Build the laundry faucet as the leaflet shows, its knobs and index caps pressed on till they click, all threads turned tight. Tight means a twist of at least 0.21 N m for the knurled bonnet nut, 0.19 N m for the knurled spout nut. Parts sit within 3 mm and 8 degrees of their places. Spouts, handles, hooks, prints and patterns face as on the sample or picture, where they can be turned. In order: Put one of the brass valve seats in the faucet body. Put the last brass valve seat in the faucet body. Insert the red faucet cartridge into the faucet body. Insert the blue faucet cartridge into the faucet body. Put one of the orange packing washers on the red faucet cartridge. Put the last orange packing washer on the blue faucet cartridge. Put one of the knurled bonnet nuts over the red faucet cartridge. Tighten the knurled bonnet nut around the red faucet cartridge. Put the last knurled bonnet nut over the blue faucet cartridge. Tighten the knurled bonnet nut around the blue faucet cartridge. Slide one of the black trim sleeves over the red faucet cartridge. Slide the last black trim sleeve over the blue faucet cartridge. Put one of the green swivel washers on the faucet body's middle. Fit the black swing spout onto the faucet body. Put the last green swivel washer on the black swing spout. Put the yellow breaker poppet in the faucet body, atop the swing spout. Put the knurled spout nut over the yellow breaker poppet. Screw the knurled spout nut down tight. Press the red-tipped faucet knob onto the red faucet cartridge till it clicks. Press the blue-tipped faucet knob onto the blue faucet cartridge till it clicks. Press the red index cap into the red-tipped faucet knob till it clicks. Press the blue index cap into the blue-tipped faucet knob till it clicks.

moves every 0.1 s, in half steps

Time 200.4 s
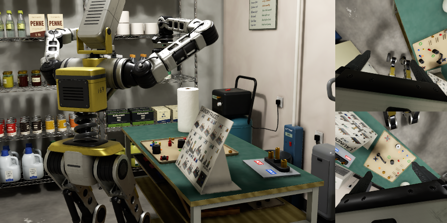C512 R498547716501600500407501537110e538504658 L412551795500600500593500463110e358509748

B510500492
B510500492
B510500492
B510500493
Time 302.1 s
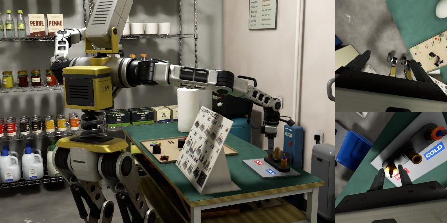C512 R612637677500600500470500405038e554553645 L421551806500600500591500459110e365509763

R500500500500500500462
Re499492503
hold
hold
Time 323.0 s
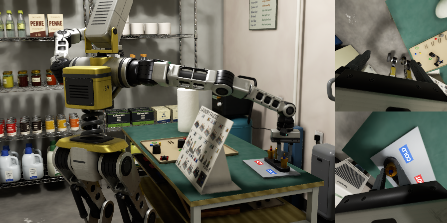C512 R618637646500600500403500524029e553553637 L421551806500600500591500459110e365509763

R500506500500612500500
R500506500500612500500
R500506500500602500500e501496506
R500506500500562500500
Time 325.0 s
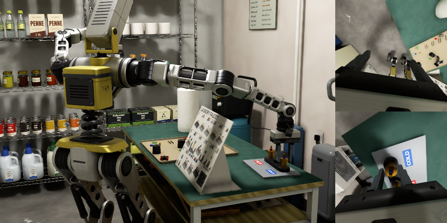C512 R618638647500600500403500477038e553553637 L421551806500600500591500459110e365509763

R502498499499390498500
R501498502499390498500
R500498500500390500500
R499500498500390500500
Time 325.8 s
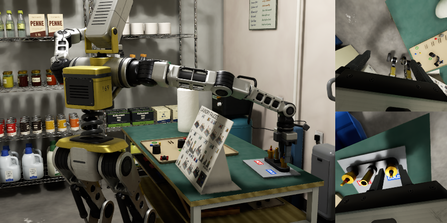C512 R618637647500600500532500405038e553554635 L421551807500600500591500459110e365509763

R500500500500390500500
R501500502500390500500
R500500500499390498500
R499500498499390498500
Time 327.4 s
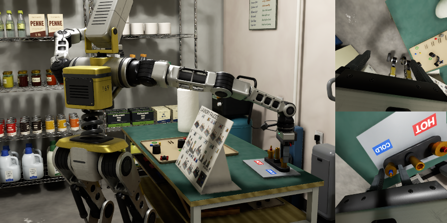C512 R618637647500600500503500600038e553555635 L421551806500600500591500459110e365509763

hold
hold
hold
R500500500500508500500
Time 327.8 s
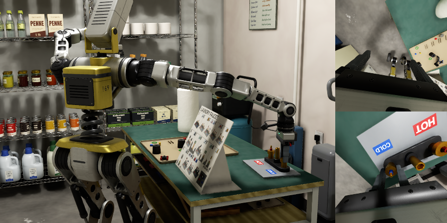C512 R618637646500600500503500600030e553555635 L421551806500600500591500459110e365509763

R500502500500546500500
R500504500500588500500e500496504
R500504500500606500500
R501506502500610500500
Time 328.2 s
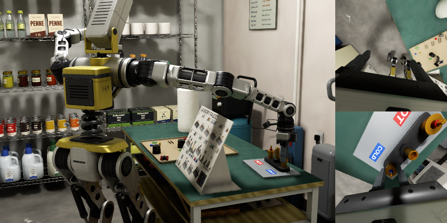C512 R618637646500600500555500584030e553554636 L421551807500600500591500459110e365509763

R501506502500610500500
R501506502500610500500
R501506502500610500500
R501506502500610500500
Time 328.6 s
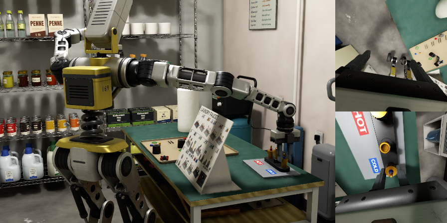C512 R618637646500600500599500516030e553554636 L421551806500600500591500459110e365509763

R501506502500610500500
R501506502500612500500
R501506502500612500500
R501506502500610500500
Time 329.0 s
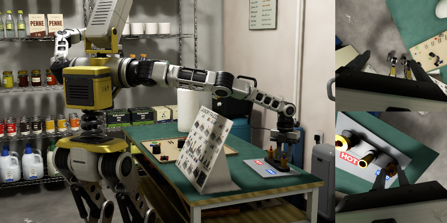C512 R618637646500600500577500437030e553554636 L421551806500600500591500459110e365509763

R501506502500610500500e500494507
R501506502502610499500
R501506502500610500500
R503506501500610500500
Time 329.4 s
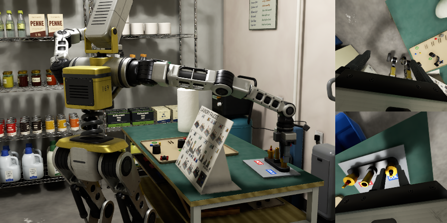C512 R618637646500600500505500400030e553553637 L421551806500600500591500459110e365509763

R503506501500610500500
R503506501500610500500
R503506501502610499500
R503506501502610499500
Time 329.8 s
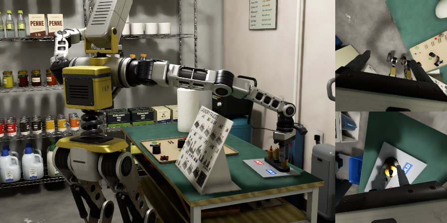C512 R618637646500600500429500429030e553553637 L421551807500600500591500459110e365509763

R502506499500610500500
R502506499500610500500
R502506499502612499500
R500506500502612499500
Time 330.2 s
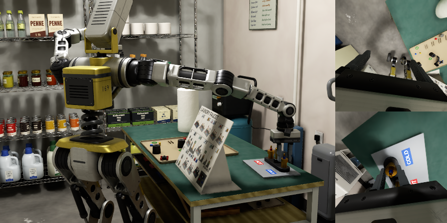C512 R618637646500600500400500505030e553553637 L421551807500600500591500459110e365509763

R500506500500610500500
R500506500500610500500
R500506500500610500500
R500506500500602500500e501496506
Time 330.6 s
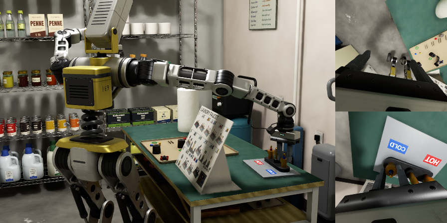C512 R618637646500600500437500578030e553553637 L421551807500600500591500459110e365509763

R500506500500564500500
hold
R500506500500504500500
hold
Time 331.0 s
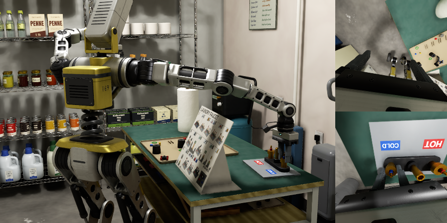C512 R618637646500600500462500593030e554552638 L421551806500600500591500459110e365509763

hold
R500506500500498500510
R500506500500498500508
hold
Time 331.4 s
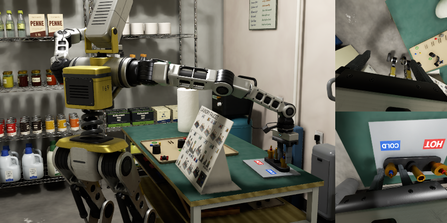C512 R618638646500600500462500592038e554553638 L421551806500600500591500459110e365509763

hold
R500500500500492500500
R500500500500454500500
R500498500500412500500
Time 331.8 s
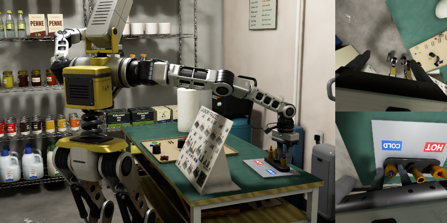C512 R618638647500600500448500586038e554553638 L421551807500600500591500459110e365509763

R500496500500394500500
R500496500500392500500
R500498500499392498500
R500500500499390498500
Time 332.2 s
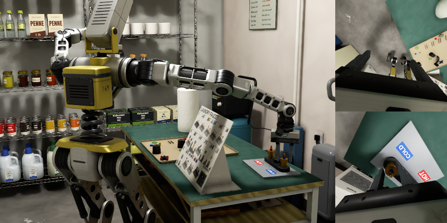C512 R618638647500600500402500521038e553552637 L421551807500600500591500459110e365509763

R500500500500390500500
R499500498500390500500
R500500500500390500500
R502500499500398500500
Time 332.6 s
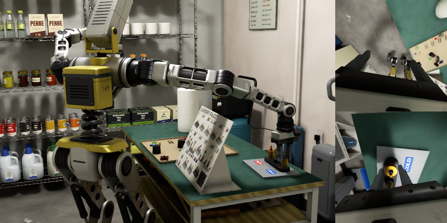C512 R618637646500600500419500442038e553553636 L421551806500600500591500459110e365509763

R500500500500438500500
R500500500499478498500
hold
R500500500500500500462
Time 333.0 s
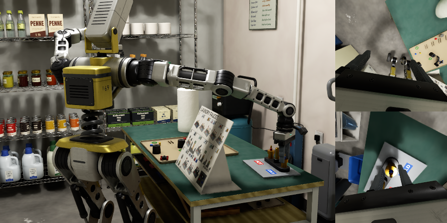C512 R618637646500600500439500421038e553553636 L421551806500600500591500459110e365509763

hold
hold
hold
R501500502500508500500
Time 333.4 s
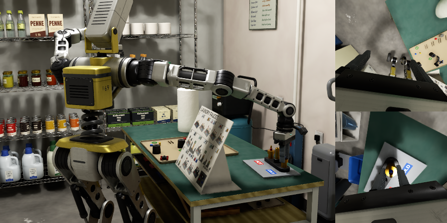C512 R618637646500600500438500422029e553553636 L421551806500600500591500459110e365509763

R501502502500546500500
R500504500500588500500
R500504500501606502500
R501506502501610502500e500500512
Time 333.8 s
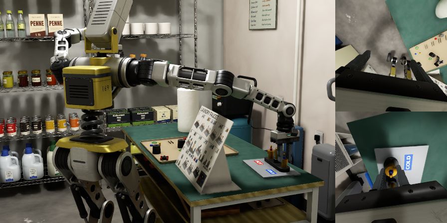C512 R618637646500600500403500474029e553553636 L421551807500600500591500459110e365509763

R501506502500610500500
R501506502500612500500
R501506502502614499500
R500506500502614499500
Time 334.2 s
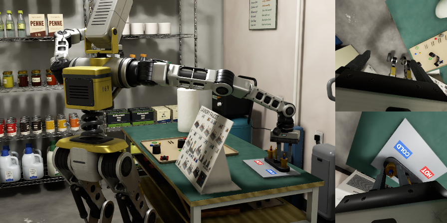C512 R618638647500600500414500551030e553552637 L421551806500600500591500459110e365509763

R500506500500616500500
R500506500500610500500
R500504500500572500500
R500504500
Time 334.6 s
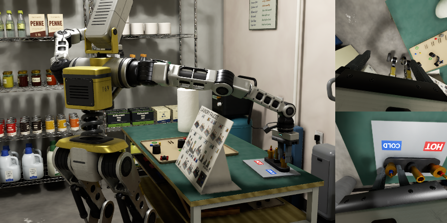C512 R618638646500600500458500591030e554553637 L421551806500600500591500459110e365509763

R500504500500512500500
hold
hold
R500504500500506500510
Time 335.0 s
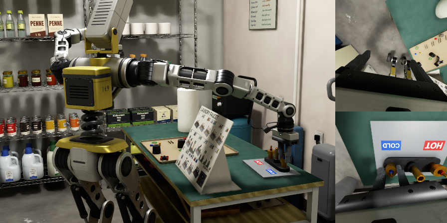C512 R618638646500600500459500591029e554553637 L421551806500600500591500459110e365509763

hold
hold
hold
R500498500
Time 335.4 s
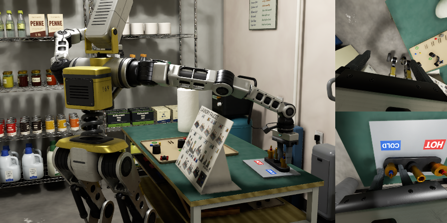C512 R618638646500600500461500592039e554553637 L421551806500600500591500459110e365509763

R500486500
R500472500
R497466502500498500500
R494466506500494500500
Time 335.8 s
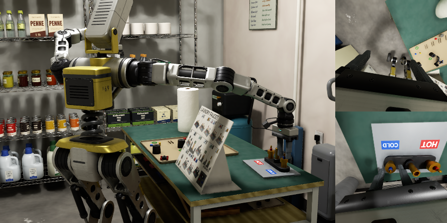C512 R618632647500600500460500591039e553549634 L421551806500600500591500459110e365509763

R495468508500492500500e496476479
R495468510500492500500e499476482
R495468510500490500512e498478485
R488470514501484502500e496480482 Le500498500
